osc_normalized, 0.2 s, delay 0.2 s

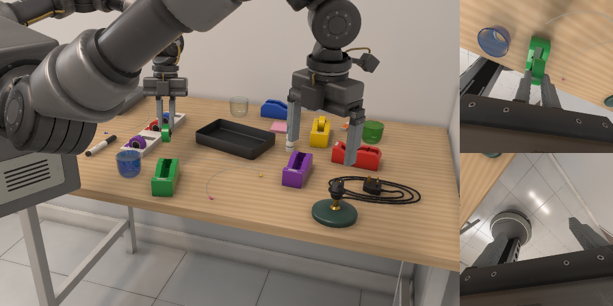R 439 -456 307, 0 0 -100, 0 -100 0, 110. L 494 89 156, -18 -19 -97, 72 -70 0, 18. Base. Camera -162 -897 659, 60 67 -45, 75 -66 1

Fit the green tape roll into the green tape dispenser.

[0.000, 0.000, 0.000, 0.000, 0.000, 0.000, -1.00, -0.016, -0.019, -0.135, -0.005, -0.002, -0.001, 0.84, 0.000, 0.000, 0.000]
